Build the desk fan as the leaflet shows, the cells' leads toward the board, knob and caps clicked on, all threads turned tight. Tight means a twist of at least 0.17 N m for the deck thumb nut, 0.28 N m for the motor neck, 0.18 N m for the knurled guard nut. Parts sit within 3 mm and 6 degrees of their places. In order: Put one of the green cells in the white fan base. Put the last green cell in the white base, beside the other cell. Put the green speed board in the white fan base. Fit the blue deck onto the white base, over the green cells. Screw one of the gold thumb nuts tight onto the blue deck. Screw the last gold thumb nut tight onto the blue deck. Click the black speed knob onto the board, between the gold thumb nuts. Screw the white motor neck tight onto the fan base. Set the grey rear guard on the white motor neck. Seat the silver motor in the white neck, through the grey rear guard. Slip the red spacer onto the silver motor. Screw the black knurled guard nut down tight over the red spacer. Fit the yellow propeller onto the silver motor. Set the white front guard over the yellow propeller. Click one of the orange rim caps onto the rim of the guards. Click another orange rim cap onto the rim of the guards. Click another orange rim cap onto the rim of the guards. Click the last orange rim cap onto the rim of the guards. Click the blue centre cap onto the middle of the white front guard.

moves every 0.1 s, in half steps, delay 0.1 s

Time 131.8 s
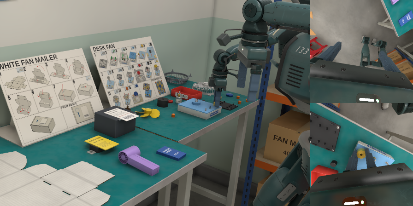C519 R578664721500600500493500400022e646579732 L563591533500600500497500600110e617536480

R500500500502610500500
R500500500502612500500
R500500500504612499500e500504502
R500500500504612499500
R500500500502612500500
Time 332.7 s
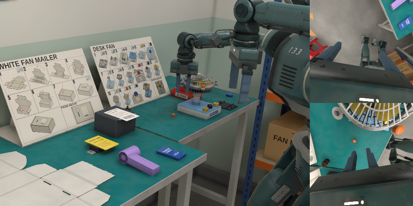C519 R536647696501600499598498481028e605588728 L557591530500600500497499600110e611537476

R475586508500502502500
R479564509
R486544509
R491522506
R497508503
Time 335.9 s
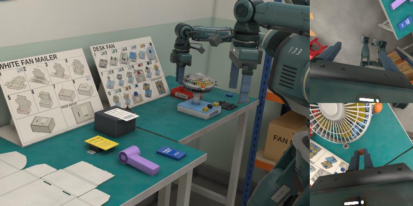C519 R534636710501600499528499404014e606586729 L557591530500600501497499600110e611537476

R502490518500512500500
hold
R500500500502500500500
hold
hold
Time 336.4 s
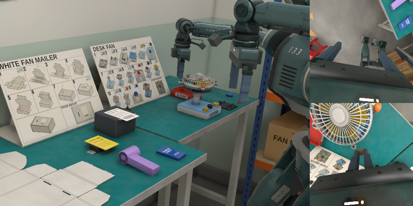C519 R534633714500600499516499401014e607585729 L557591530500600501497499600110e611537476

R503504512
R505506523
R506506527
R506506525
R503510516500500502500
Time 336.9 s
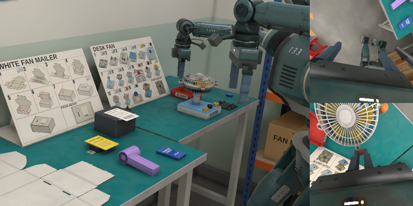C519 R535634718501600500516500401014e609584729 L557591530500600501497499600110e611537476

R501512506
R500510500
hold
hold
hold
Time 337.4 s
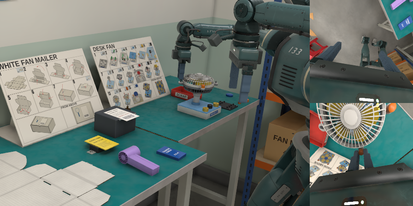C519 R535636720500600500516500401014e610584730 L557591530500600501497499600110e611537476

R500502500
R500506500
R500508500
R500508500
R500508500
R500508500
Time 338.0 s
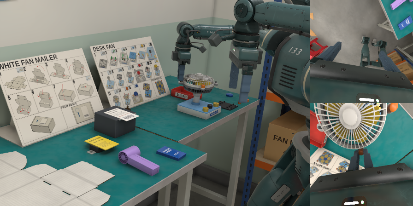C519 R535638720500600500516500401014e610584730 L557591530500600501497499600110e611537476

R500508500
R500506500
R500500500
hold
hold
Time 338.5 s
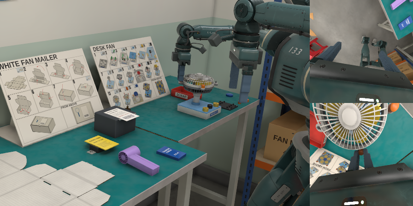C519 R535639720500600500516500401014e610584730 L557591530500600501497499600110e611537476

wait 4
R500504500
R500510500
R500516500
R500518500500500498500
R500516500
hold
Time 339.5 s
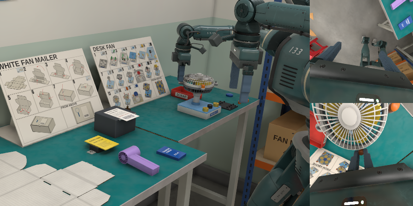C519 R535639720500600500516500401014e610584730 L558591529500600501497499600110e611537476

hold
R500500500
hold
R500498500
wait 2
R500498500500500500510
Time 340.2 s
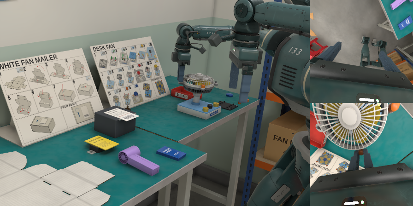C519 R535639720500600500516500401014e610584730 L557591530500600501496499600110e611537476

R500498500500500500509
hold
hold
R500498500
R500478500
R502454502500502500500
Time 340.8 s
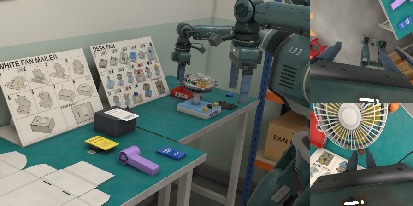C519 R535638720500600500516500401023e610584730 L557591530500600501497499600110e611537476

R519442512500510500500
R541444526500516500505
R569458544500516500500
R591478558498512500500
R602498563498510500500
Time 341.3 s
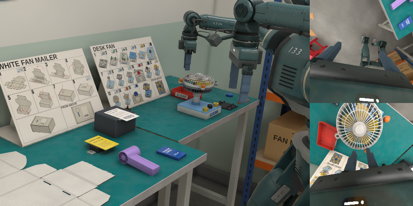C519 R544625726500600500506500400028e619577731 L557591530500600501497499600110e611537476

R606516562500512500500e596440481
R601534557500514500500e585458477
R598548552500516498500
R596558546500516498500
R595566542500516500500
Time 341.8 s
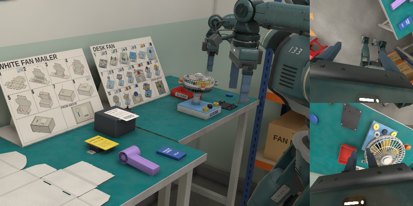C519 R571631742500600500494500400028e643562726 L557591530500600501497499600110e611537476

R593568539500514500500
R593568539500512500500
R590570537500510500500e532504487
R588572536502508500500e525514492
R579568534e514520499
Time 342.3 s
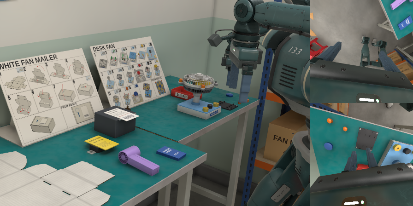C519 R597650753500600499481499402028e654559721 L557591530500600501497499600110e611537476

R564560531500502500500
R544548523500502500500
R528532516
R514516509
hold
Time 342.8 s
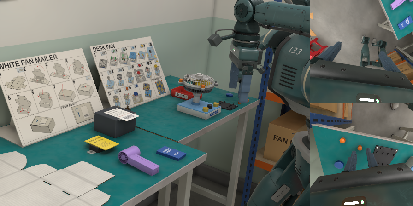C519 R612665761500600499479499402028e656564721 L557591530500600501496499600110e611537476

hold
hold
R500514500
R500530500
R500532498
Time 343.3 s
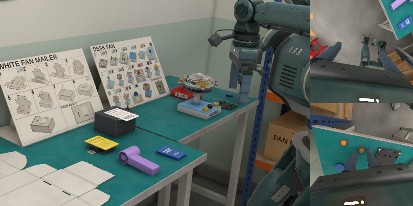C519 R613668761500600500479500402028e656565721 L557591529500600501497499600110e611537476

R500526500
R500516500
hold
hold
R500498500500500498472
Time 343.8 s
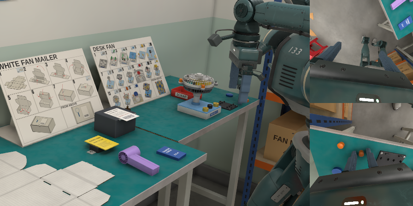C519 R613673761500600500479500402028e653567723 L557591530500600501497499600110e611537476

hold
R500500500
hold
hold
hold
R500488500
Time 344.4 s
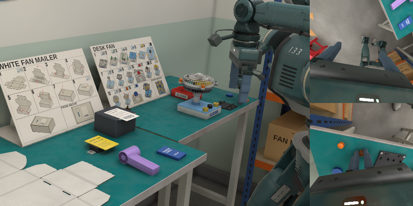C519 R613673761501600499479500402014e653567723 L557591530500600501497499600110e611537476

R498472498
R485446487500490500500
R470424474500480500500e524470480
R454416459500482500500e522470481
R443418447500488500500
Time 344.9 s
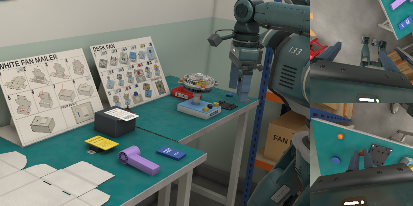C519 R608659757500600500488500401014e657562720 L557591530500600500497500600110e611537476

R434424441500488500500
R428432436498484500500
R425438429498480500500
R424448427498478500500e478502511
R430458434498478498500e473510516
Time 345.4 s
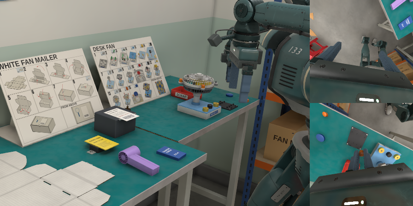C519 R590640739500600500503500400014e656555718 L557591530500600500497500600110e611537476

R438468442498482500500e469510517
R453480455498488500500e473510516
R469490470500494500500e480510513
R484496485
R495500495
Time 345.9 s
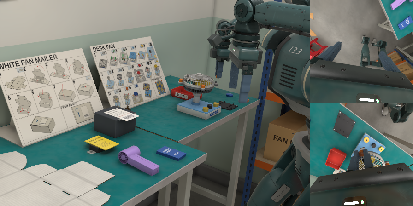C519 R577633727501600500515500401014e649558722 L557591530500600500497500600110e611537476

hold
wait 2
R500502500
R498504498
R496504499
R496504499
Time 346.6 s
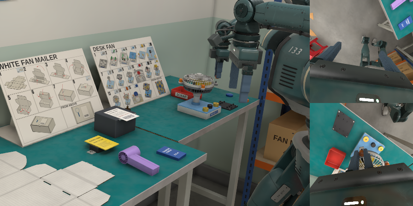C519 R576634726501600500515500401014e648558723 L557591530500600501497499600110e611537476

R498506498
R500508498
R502510500
R500510500
R500508500
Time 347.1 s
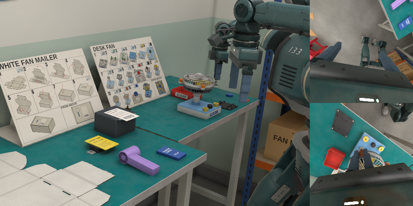C519 R576636726501600500515500401014e647558723 L557591530500600501497499600110e611537476

R500508500
R500508500
R500508500
R500508500
R500508500
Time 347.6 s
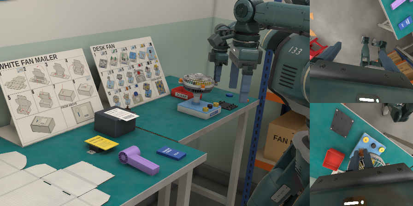C519 R576638726501600500515500401014e647559724 L557591530500600501497499600110e611537476

R500506500
R500500500
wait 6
R500506500
R500510500
R500516500
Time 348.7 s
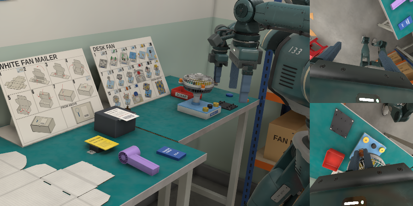C519 R576639726500600500515500401014e647559724 L557591529500600501497499600110e611537476

hold
hold
R500498500
R500496500
hold
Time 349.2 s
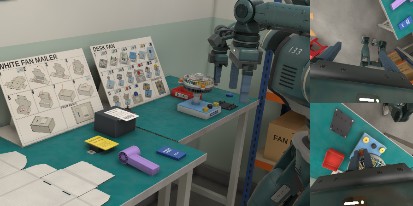C519 R576639726501600500515500401014e646559724 L557591530500600500496500600110e611537476

hold
hold
hold
R500500500
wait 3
R500500500500500500510
R500500500500500500509
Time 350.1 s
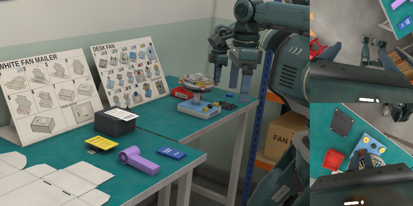C519 R576639726501600500515500401014e646559724 L557591530500600500497499600110e611537476

hold
hold
R500490500
R500468500
R507448505498498500500
